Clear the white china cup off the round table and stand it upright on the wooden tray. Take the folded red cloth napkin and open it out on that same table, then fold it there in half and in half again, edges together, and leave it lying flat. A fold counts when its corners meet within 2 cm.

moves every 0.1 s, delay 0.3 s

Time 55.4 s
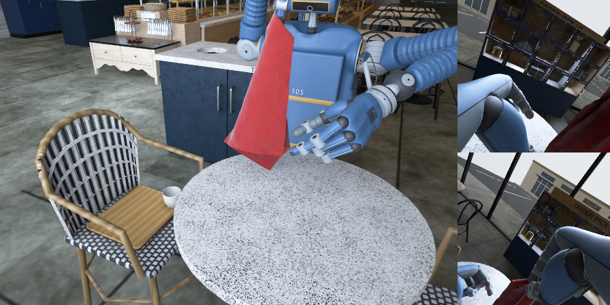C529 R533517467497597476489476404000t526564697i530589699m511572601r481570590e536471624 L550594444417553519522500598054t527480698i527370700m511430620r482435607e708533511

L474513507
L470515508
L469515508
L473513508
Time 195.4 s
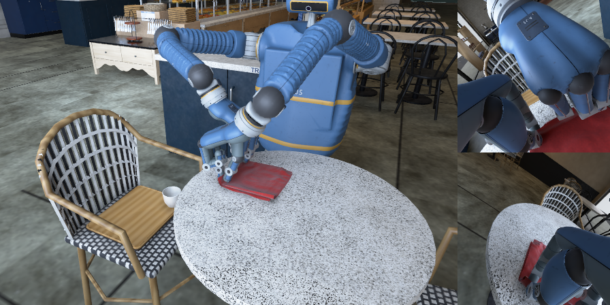C529 R515640502501600500589499454000t527563697i531588699m511572601r481569590e440555608 L499639472499600500589501455000t526440698i531415701m511428601r481431590e591532528

R494501504 L495501504
R495499504 L495500504
R495499504 L495499504
hold
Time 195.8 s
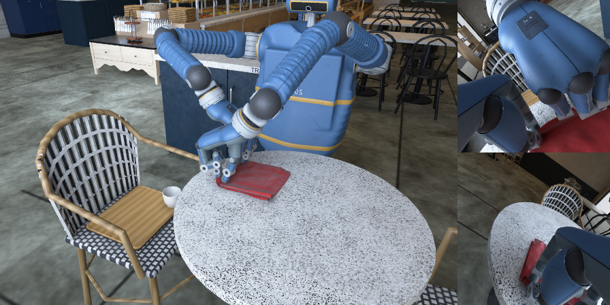C529 R513641503501600500589499454000t527563697i531588699m511572601r481569590e439556610 L497640473499600500589501455000t526440698i531415701m511428601r481431590e589534528

hold
hold
hold
R503491499 L503491501
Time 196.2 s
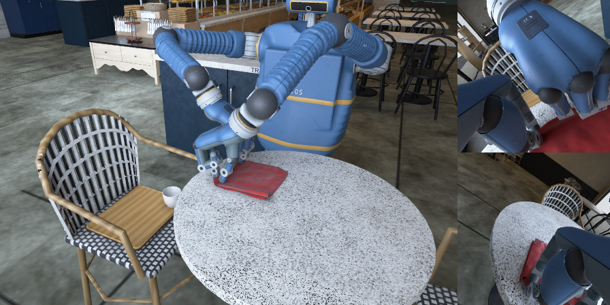C529 R511641504501600500589499454000t527563697i531588699m511572601r481569590e438556611 L495641474499600500589501455000t526440698i531415701m511428601r481431590e588535528

R505484498 L506483500
R510473496 L510473497
R514466495e509491489 L514466495
R519460492 L519460492
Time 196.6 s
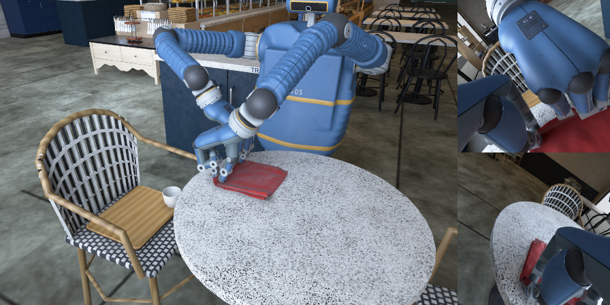C529 R511640504501600500589499454000t527563697i531588699m511572601r481569590e438556611 L495640474499600500589501455000t526440698i531415701m511428601r481431590e588535529

R523458490 L523458491
R527456488 L527456489e515490492
R530456487 L530456487e517491491
R531457487 L531456487e518491490
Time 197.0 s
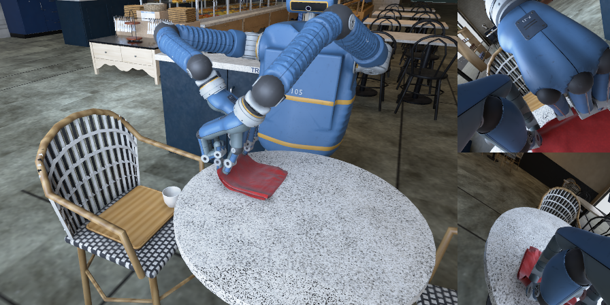C529 R515630502501600500589499454000t527563697i531588699m511572601r481569590e440552609 L499630472499600500589501455000t526440698i531415701m511428601r481431590e590529530

R531459486 L532458486
R531461486 L531460487
R530463487e523489478 L531463487
R528465488 L529465488
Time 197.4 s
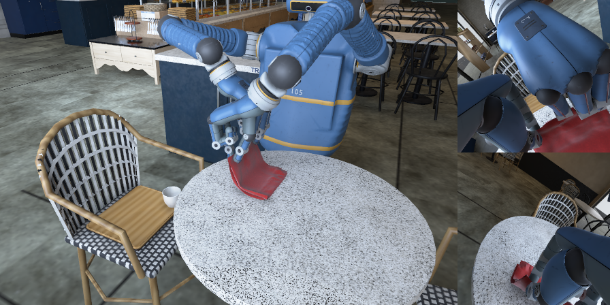C529 R524617497501600500589499454000t527563697i531588699m511572601r481569590e445545604 L508617467498600500589501455000t526440698i531415701m511428601r481431590e597521529

R526467489 L527467489
R523470491 L523469490
R519472491 L520471492
R516474493 L516474494
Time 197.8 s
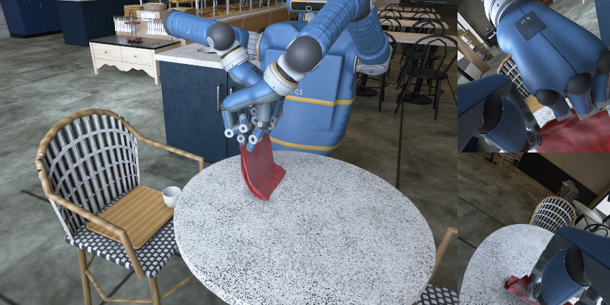C529 R533606493500600500589500454000t527563697i531588699m511572601r481569590e452539599 L517605463498600500589501455000t526440698i531415701m511428601r481431590e602515529

R512477495 L514477495
R509484498 L509484498
hold
R502496500 L502496501
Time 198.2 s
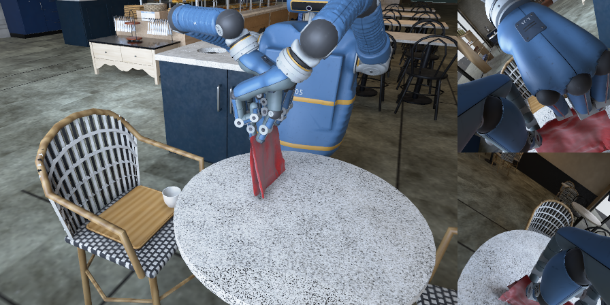C529 R539597490500600500589500454000t527563697i531588699m511572601r481569590e458534595 L523597460498600500589501455000t526440698i531415701m511428601r481431590e606512529

hold
hold
hold
hold
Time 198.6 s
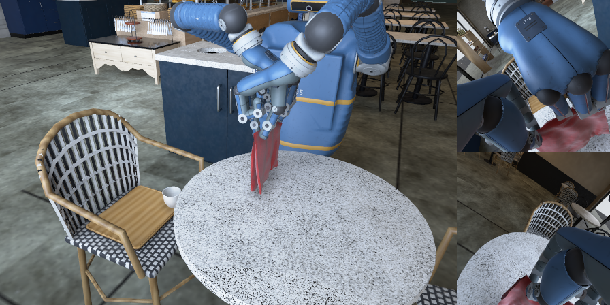C529 R540594489501600500589500454000t527563697i531588699m511572601r481569590e460532594 L525594459499600500589501455000t526440698i531415701m511428601r481431590e607511529

L502498501
hold
hold
hold
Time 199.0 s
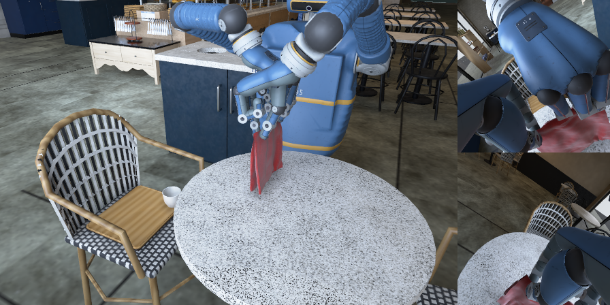C529 R540594489501600500589499454000t527563697i531588699m511572601r481569590e460532594 L525594459499600500589501455000t526440698i531415701m511428601r481431590e607511528

L501499502
hold
hold
hold
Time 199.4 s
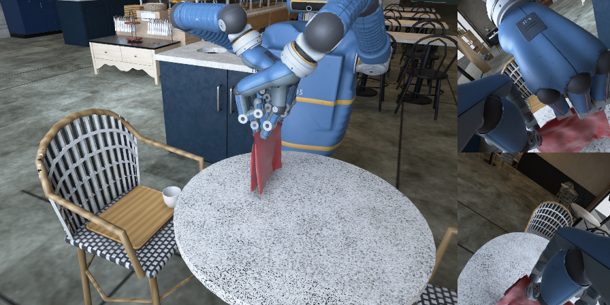C529 R540595489501600500589499454000t527563697i531588699m511572601r481569590e460532594 L525594459499600500589501455000t526440698i531415701m511428601r481431590e607511528

hold
hold
hold
hold
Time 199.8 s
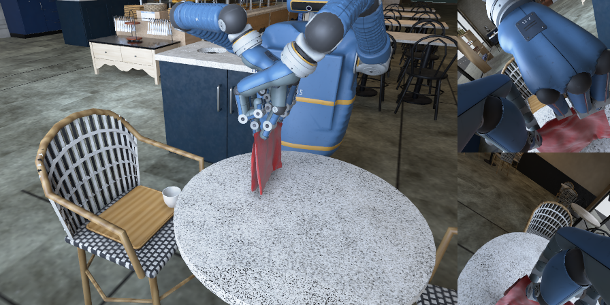C529 R540595489501600500589499454000t527563697i531588699m511572601r481569590e460532594 L525594459499600500589501455000t526440698i531415701m511428601r481431590e607511528

hold
hold
hold
hold
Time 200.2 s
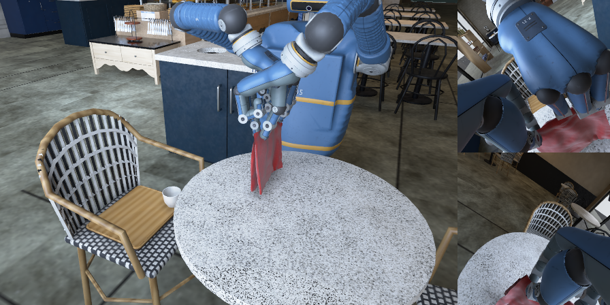C529 R540595489501600500589499454000t527563697i531588699m511572601r481569590e460532594 L525594459499600500589501455000t526440698i531415701m511428601r481431590e607511528

hold
hold
hold
hold
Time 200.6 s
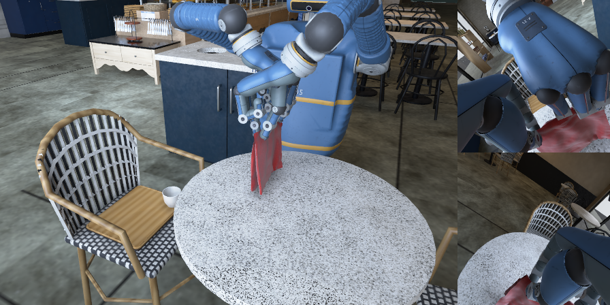C529 R540595489501600500589499454000t527563697i531588699m511572601r481569590e460532594 L525594459499600500589501455000t526440698i531415701m511428601r481431590e607511528

hold
hold
hold
hold
R506502499 L506503499
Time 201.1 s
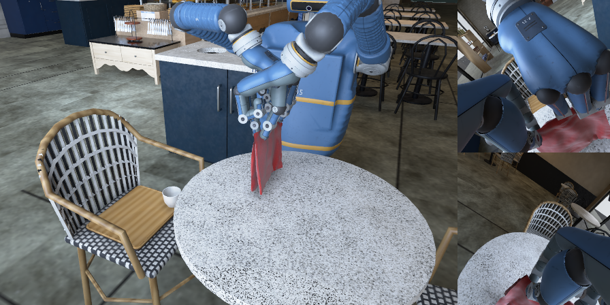C529 R540595489501600500589499454000t527563697i531588699m511572601r481569590e460532594 L525594459499600500589501455000t526440698i531415701m511428601r481431590e607511528

R512507496 L512507496
R519511492 L519511492e508513484
R524512490 L524512490e511513483
R527511488 L528511488e513513482
R530509487 L531509487e513513482
R531507486 L532507486e513513483
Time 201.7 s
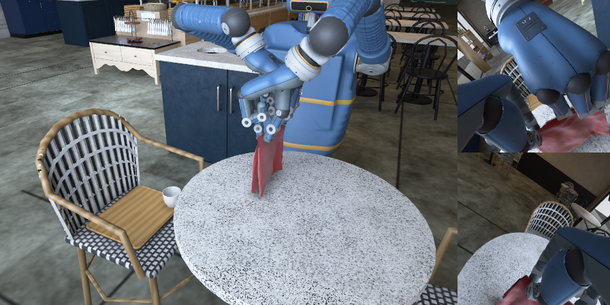C529 R544597487501600500589499454000t527563697i531588699m511572601r481569590e461533592 L528597457499600500589501455000t526440698i531415701m511428601r481431590e608511528

R532507486 L533507486e513513482
R532509485 L533510485e513515482
R533512486 L533512485e512516481
R534514485 L534515485e512518481
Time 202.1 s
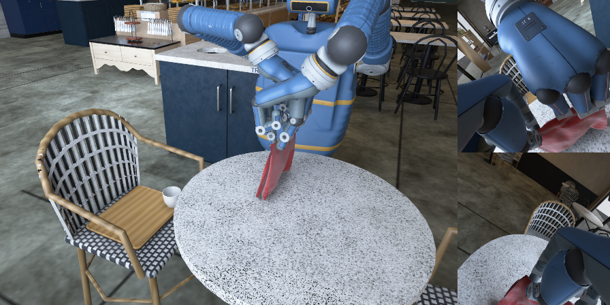C529 R553600483500600501589500454000t527563697i531588699m511572601r481569590e468534586 L538600453499600500589501455000t526440698i531415701m511428601r481431590e614511524

R534516485 L534517485e512519481
R533519485 L534520485500500499500e512521480
R532523486 L532523486e512522480
R530526487 L531526487
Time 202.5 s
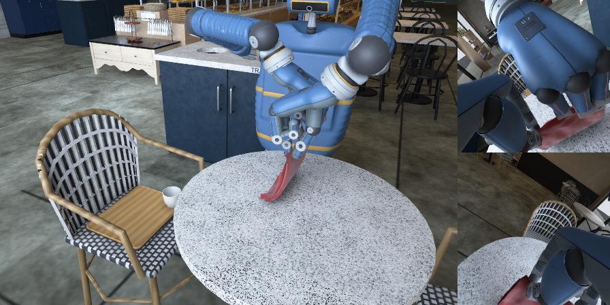C529 R563605477500600501589500454000t527563697i531588699m511572601r481569590e476535580 L548604447498600500589502455000t526440698i531415701m511428601r481431590e619512521

R529528487e525525480 L530529487
R528529487 L530530487
R529530488 L529529487
R529530487 L529530487
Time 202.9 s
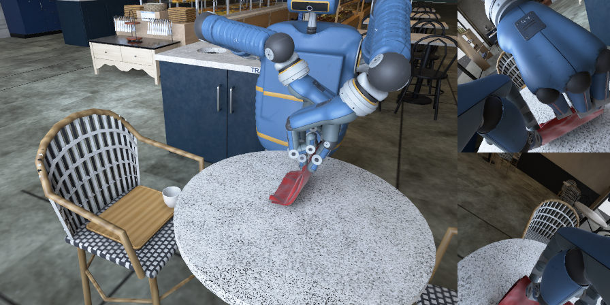C529 R574612472500600501589500454000t527563697i531588699m511572601r481569590e485539574 L558612442499600501589501454000t526440698i531415701m511428601r481431590e624515517

R529530488 L529529488499500499500
R528528488 L527528488
R526526489 L526526489
R523524490 L524524490
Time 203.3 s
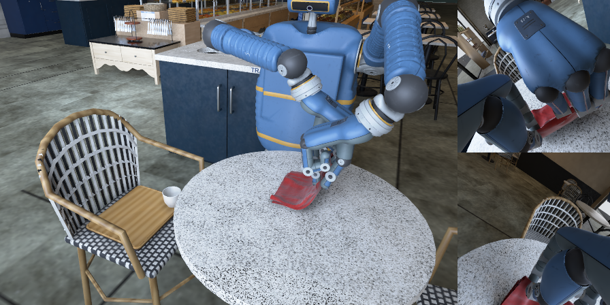C529 R583622468500600501589500454000t527563697i531588699m511572601r481569590e493545568 L568622437499600501589501455000t526440698i531415701m511428601r481431590e628519512

R522523491 L522522491e511530483
R521521491 L521520492
R520519491 L520518491
R519515492 L519515492
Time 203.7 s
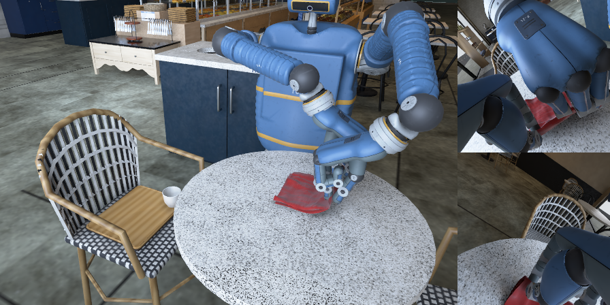C529 R591631463500600501589500454000t527563697i531588699m511572601r481569590e501551564 L576631433499600500589501454000t526440698i531415701m511428601r481431590e631525508

R518512493 L517513493
R516509494 L516510494
R515507495 L514509496
R510504497 L510506497
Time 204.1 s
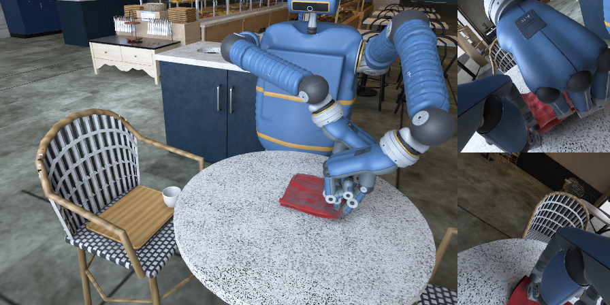C529 R598638460501600501589500454000t527563697i531588699m511572601r481569590e509556561 L582638430499600500589501454000t526440698i531415701m511428601r481431590e635530505

hold
hold
L500498502
hold
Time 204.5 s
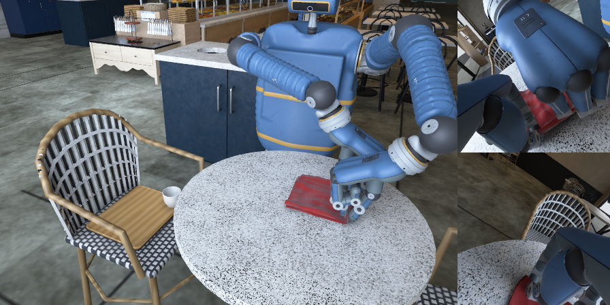C529 R603640458500600501589500454000t527563697i531588699m511572601r481569590e515559560 L587641428499600500589501454000t526440698i531415701m511428601r481431590e637533503

hold
hold
hold
R498498502
Re505513498
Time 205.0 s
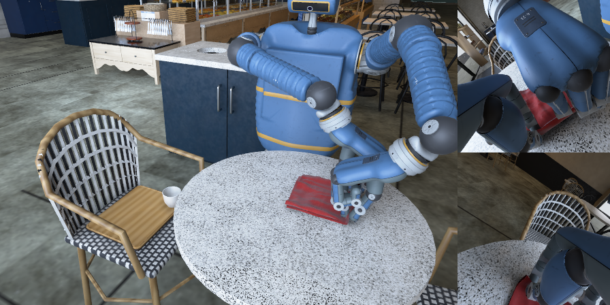C529 R603640458501600500589499454000t527563697i531588699m511572601r481569590e515559560 L587641428500600500589500454000t526440698i531415701m511428601r481431590e637533503

hold
hold
hold
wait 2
R501498502t501502499i500498499m500499502r500500502 L501497501t503480493i504523491m500500501r500501501
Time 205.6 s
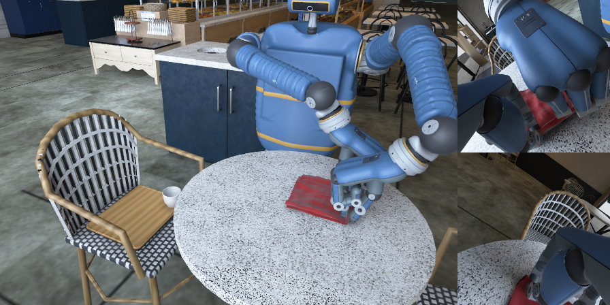C529 R602640458501600500589499454000t527563697i531588699m511572601r481569590e515560560 L587641428500600500589500454000t526440698i531415701m511428601r481431590e637533503

R502497501t500491501i498509501m500498508r500498507 L502497501t501497498i500503498m500502508r500503507
R503496501t500479501i497520501m500498513r500496511 L503496500t500517500i497480499m499499511r500504511
R503496500t499476501i497521501m499499514r500498509 L503496500t500524501i496473499m499501514r500501509
R503496500i498515500r500499509 L503496500t500523501i497474500m500501511r500501509
R503496500t500492500r500499506 L503496500t500510500
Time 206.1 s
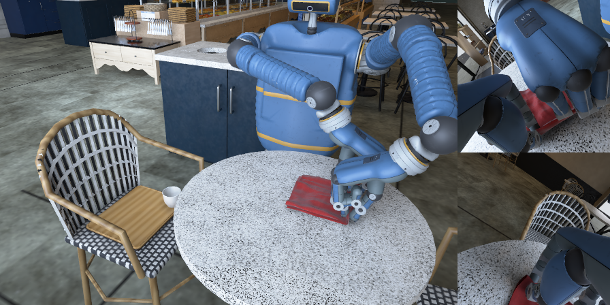C529 R603640458501600500589499454000t527558697i530593699m511570606r481567595e515560559 L587641427500600500589500454000t526440697i530414700m511429606r482433595e637533503

R503496500m500500503r500499504 L504496500i499497500
R503496501 L504496500
R503496501 L503496500
R503495501 L503495500
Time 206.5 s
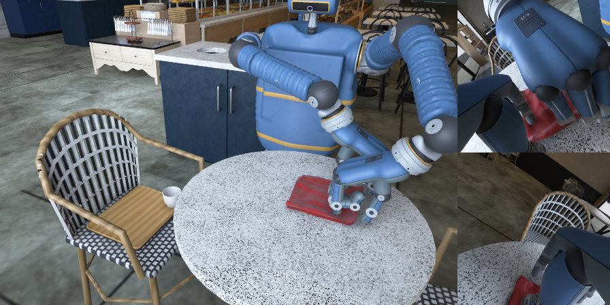C529 R604640457501600500589499454028t526537698i527612700m510570618r481565606e517560559 L588640427500600500589500454029t526463698i527387700m511430619r482435606e637533503

R504489500 L503491500
R505481500 L504486500
R506471501 L504480499
R504464503 L506475498
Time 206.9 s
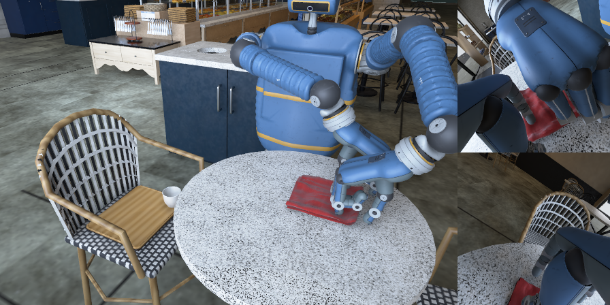C529 R605639457501600500589500454029t526537698i527613700m511570620r481564606e518560559 L589640426499600500589500454029t526463698i527387700m511430620r482435606e638533502

R492463510 L508472497
R477464517 L511471497e500511495
R459469525 L515470496500500500500
R446474531e440483516 L519470495
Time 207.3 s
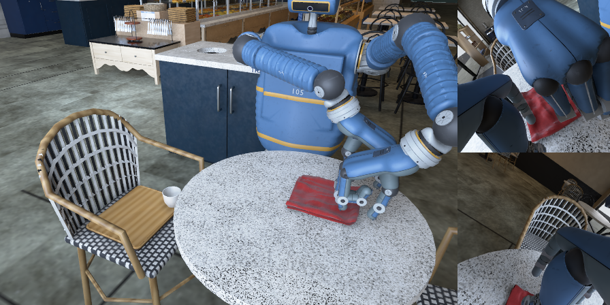C529 R607631456501600500589499454029t526537698i527613700m511570620r481564606e520556559 L591634425499600500589500454029t526463698i527387700m511430620r482435606e639532503

R437481534501503499500e433484521 L527469494
R433487534501506500500e433487524 L533469494
R432494532502510500500 L534473496501496501500
R431500531502512500500 L532478497501491502500
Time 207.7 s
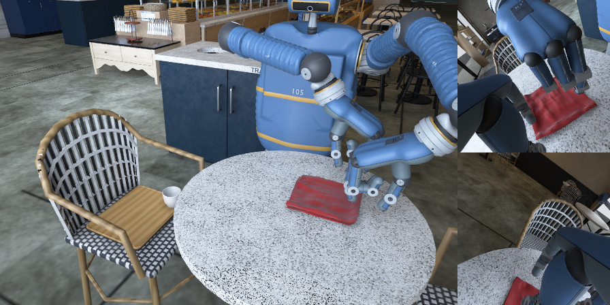C529 R595621464500600498589499454029t526537698i527613700m511570620r481564606e507547564 L596625423499600500589501454029t526463698i527387700m511430620r482435606e640530503

R430504530502514500500 L527485500501487502500
R429506530502515500500e449486536 L523489501501485502500
R432506529502515500500e455488535 L518491503500486502500
R437506527502514500500e461490533 L516492503500487501500
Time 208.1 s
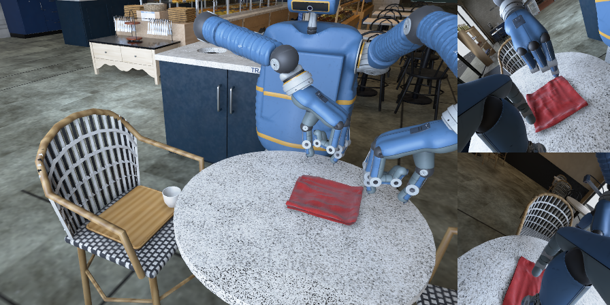C529 R574620473501600498583498444029t526537698i527613700m511570620r481564606e484539574 L606617421498600501591502459029t526463698i527387700m511430620r482435606e646527503

R449505522502512501500e472493525 L513493503500489501500
R462504516502509501500e481497517 L510495503500491501500
R477502510e492500507 L507496502
hold
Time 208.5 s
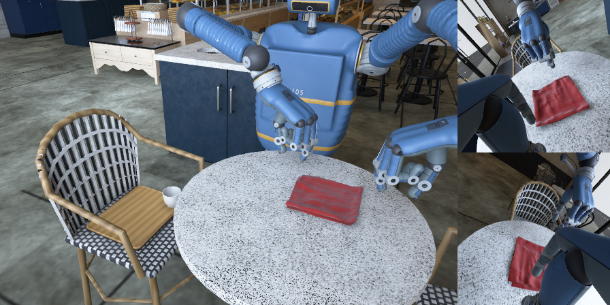C529 R553622482501600498573498432029t526537698i527613700m511570620r481564606e467532588 L612615421495600501596505474029t526463698i527387700m511430620r482435606e652519507

R495500503
hold
hold
hold
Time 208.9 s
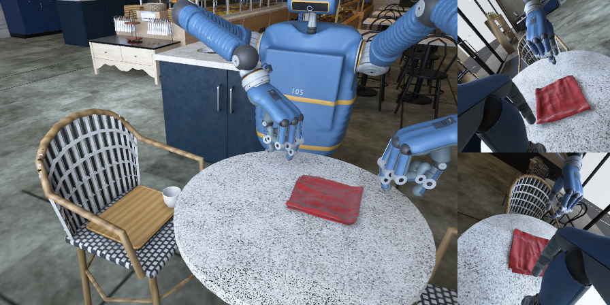C529 R546623485501600499568499427029t526537698i527613700m511570620r481564606e461530594 L614614421494600501598506480029t526463698i527387700m511430620r482435606e655516509

hold
hold
L499498502
L498498502
hold
